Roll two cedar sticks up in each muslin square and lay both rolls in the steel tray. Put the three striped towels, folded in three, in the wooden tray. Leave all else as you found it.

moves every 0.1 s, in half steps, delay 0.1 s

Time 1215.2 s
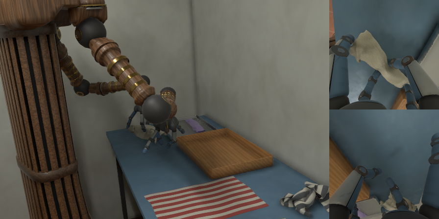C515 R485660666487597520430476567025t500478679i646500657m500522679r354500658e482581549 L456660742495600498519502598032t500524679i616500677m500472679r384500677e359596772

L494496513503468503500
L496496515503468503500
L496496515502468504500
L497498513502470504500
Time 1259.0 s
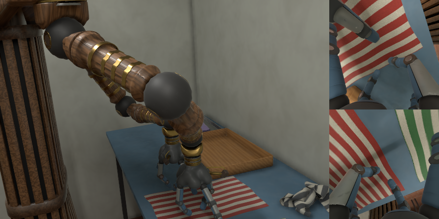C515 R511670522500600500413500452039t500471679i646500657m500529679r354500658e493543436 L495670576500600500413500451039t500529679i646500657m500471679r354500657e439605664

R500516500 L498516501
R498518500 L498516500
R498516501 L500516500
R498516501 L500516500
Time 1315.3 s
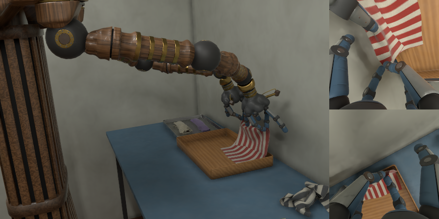C515 R606634630539591511423539449000t500492680i616500677m500511679r384500677e526535537 L591635682540591511423539449000t500510680i615500677m500490679r384500677e463554703

R498514500 L498506500
R499516498500500498500 L499508498500500498500
R499514498 L499506498
R497512497 L499502498502500499500
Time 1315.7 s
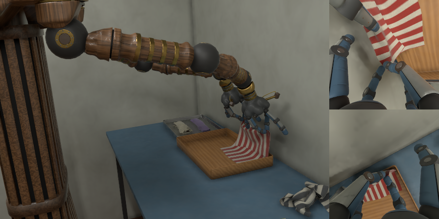C515 R606638630540591511424540449000t500492680i616500677m500511679r384500677e525537538 L591637682540591511424540449000t500510680i615500677m500490679r384500677e463555703

R497508497500500498500 L499500498
R497502497 L499500498
hold
hold
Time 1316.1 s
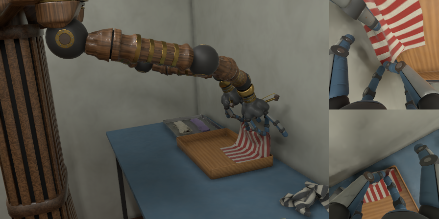C515 R606639630541591511424540449000t500492680i616500677m500511679r384500677e525538539 L591638682541591512424541449000t500510680i615500677m500490679r384500677e463555702

hold
hold
hold
R495496497
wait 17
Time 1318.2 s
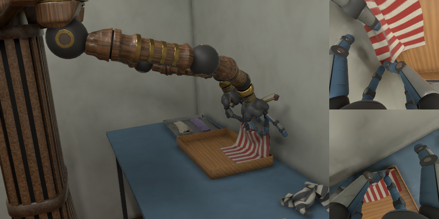C515 R606639630541591511424540449000t500492680i616500677m500511679r384500677e525538538 L591638682541591512424541449000t500510680i615500677m500490679r384500677e463555702

hold
hold
hold
hold
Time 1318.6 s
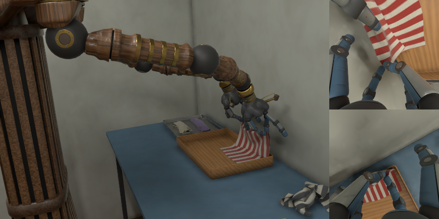C515 R606639630541591511424540449000t500492680i616500677m500511679r384500677e525538538 L591638682541591512424541449000t500510680i615500677m500490679r384500677e463555702

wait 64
R499502498 L500502498
R499508498 L502508500
R495514497 L500514498
R491518496 L497518497500500498500
R485518494502500499500 L489518495
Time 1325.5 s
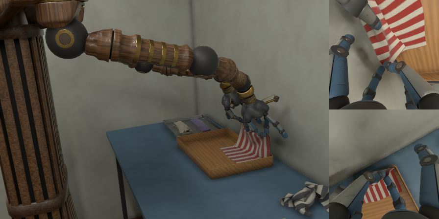C515 R606642630540591511424540449000t500492680i616500677m500511679r384500677e524540539 L592641682541591512424541449000t500510680i615500677m500490679r384500677e463557701

R479516493 L481516493500500498500
R477516492500500498500 L477514492
R477516492501500496500 L477514492500500498500e491510502
R479514493 L477516494500500498500e491510502
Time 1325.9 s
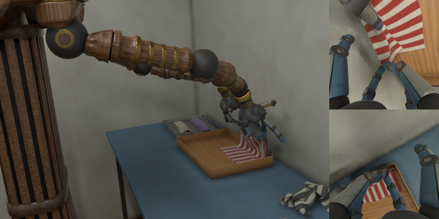C515 R602646629542590512425542449000t500492680i616500677m500511679r384500677e524542536 L588645681542590512425542450000t500510680i615500677m500490679r384500677e459560703

R480514491 L479516493500500498500e490514500
R479514493500500498500 L479516493500500498500e490514498
R479516493 L479514493500500498500e490514498
R479514493 L477514492500500498500e490514500
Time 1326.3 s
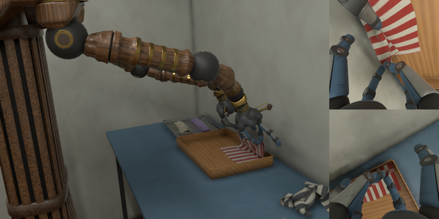C515 R598650628543589512425543449000t500492680i616500677m500511679r384500677e524544533 L584649681544589512425543450000t500510680i615500677m500490679r384500677e455563704

R477514492500500498500 L477516492500500498500
R477516492e497508503 L479514493500500498500
R479516493500500498500 L479514493500500498500
R481514493 L479516495
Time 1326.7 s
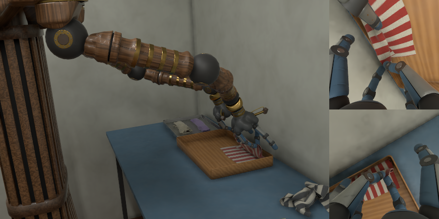C515 R593654627544589512426544449000t500492680i616500677m500511679r384500677e524545531 L579652679545588512426545450000t500510680i615500677m500490679r384500677e451567705

R479516493501500496500 L477518494501500496500
R479516493 L479516493
R479514493503500497500 L479514493503500497500
R481514493 L479516493
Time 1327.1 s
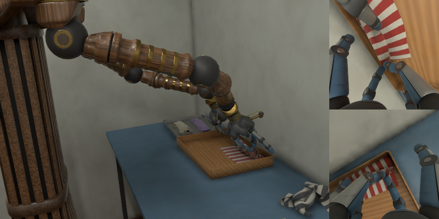C515 R589658626546588513427546450000t500492680i616500677m500511679r384500677e524547529 L575657679547587513427547450000t500510680i615500677m500490679r384500677e446571706

R481516493500500498500 L480518491501500496500
R479516493501500496500 L479516495e488512499
R479516495501500496500 L479516495500500498500e490510500
R479514495501500496500 L479514493501500496500e488512497
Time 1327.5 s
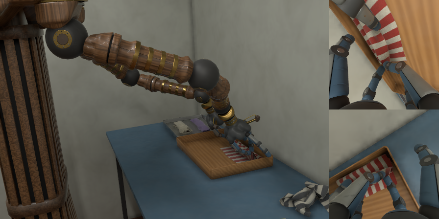C515 R585662625548586514428549450000t500492680i616500677m500511679r384500677e523550528 L571661678549586514428549450000t500510680i615500677m500490679r384500677e442574706

R479514493 L479516493
R479514493501500496500 L479516493501500496500
R479514493 L477516492
R479514493501500496500 L477514492503500497500
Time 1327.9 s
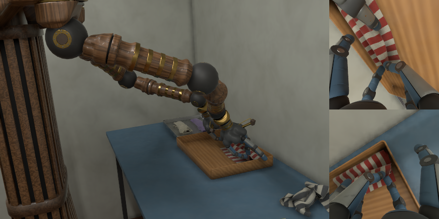C515 R581665624551585515429551451000t500492680i616500677m500511679r384500677e522553526 L566665676551585514429551451000t500510680i615500677m500490679r384500677e437578706

R479512493 L477512492
R478512490501500496500 L477512494500500498500
R477512492 L477514492501500496500
R479510495 L481512493
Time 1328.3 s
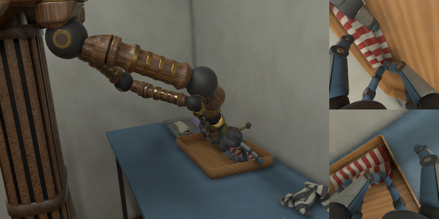C515 R576669623553584515431553451000t500492680i616500677m500511679r384500677e521556524 L562668675553584515430553451000t500510680i615500677m500490679r384500677e431582706

R487504495500500498500 L487504495
R493502496 L493502494
R497500497 L497500497
Le508494502
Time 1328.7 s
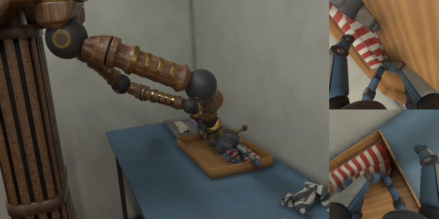C515 R574670622554583515431553451000t500492680i616500677m500511679r384500677e520557524 L559670675554583515431554451000t500510680i615500677m500490679r384500677e430583705

hold
hold
hold
hold
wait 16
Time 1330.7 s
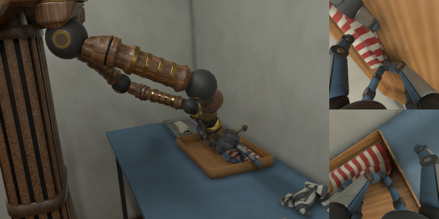C515 R574670622554583515431553451000t500492680i616500677m500511679r384500677e521557524 L559670675554583515431554451000t500510680i615500677m500491679r384500677e430582706

hold
hold
hold
hold
hold
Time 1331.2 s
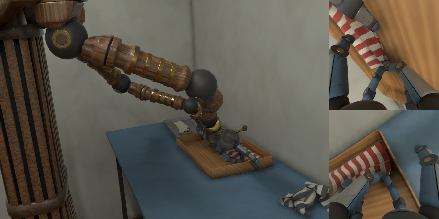C515 R574670622554583515431553451000t500492680i616500677m500511679r384500677e521557524 L559670675554583515431554451000t500510680i615500677m500491679r384500677e430582706

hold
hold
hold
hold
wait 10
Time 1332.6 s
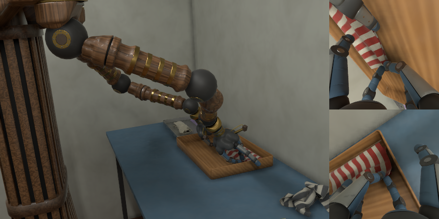C515 R574670622554583515431553451000t500492680i616500677m500511679r384500677e521557524 L559670675554583515431554451000t500510680i615500677m500491679r384500677e430582706

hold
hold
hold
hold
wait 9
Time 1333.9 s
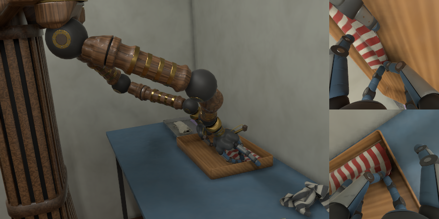C515 R574670622554583515431553451000t500492680i616500677m500511679r384500677e521557524 L559670675554583515431554451000t500510680i615500677m500491679r384500677e430582706

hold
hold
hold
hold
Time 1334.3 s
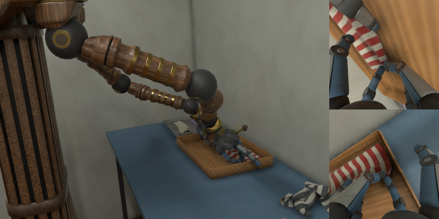C515 R574670622554583515431553451000t500492680i616500677m500511679r384500677e521557524 L559670675554583515431554451000t500510680i615500677m500491679r384500677e430582706

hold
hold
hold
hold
